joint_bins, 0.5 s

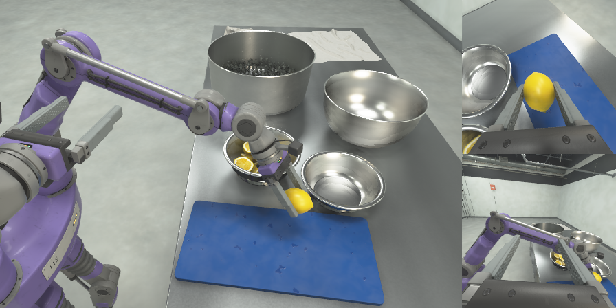R joints 33 -14 88 87 111 87, 332 -123 1355, 20 98 -7, 98 -20 -3, 80. L joints -12 35 103 11 51 158, 713 -12 1019, 53 -27 -80, -48 -88 -2, 57. Torso joints 331. Camera 559 -545 1639, -1 75 -66, 100 2 1

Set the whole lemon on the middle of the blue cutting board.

128 128 128 128 128 128 255 115 132 169 128 130 125 164 128
